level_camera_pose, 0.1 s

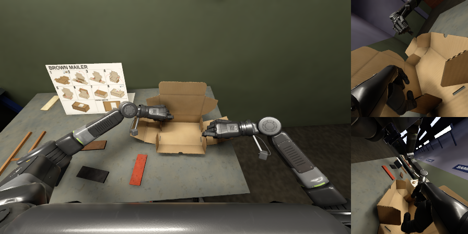R 152 489 251, -46 85 24, -89 -45 -10, 26, tips 16 19 107, 16 76 107, 6 43 74, -10 40 66, -21 39 60. L -52 540 384, 29 89 36, -96 29 4, 10, tips 17 -29 102, 18 -65 108, 6 -43 74, -10 -40 66, -21 -39 59. Base. Head 0 52. Camera 617, 0 80 60, 100 0 0
R538622313454585524411455490026t500500500i500500500m500500500r500500500l500500500 L487635346529589536404529504010t500500500i500500500m500500500r500500500l500500500 B500500500 E500500

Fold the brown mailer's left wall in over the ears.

R538623313454585524411455490026t500500501 L487638346530589534405530505016t502507503l499500500 E499500
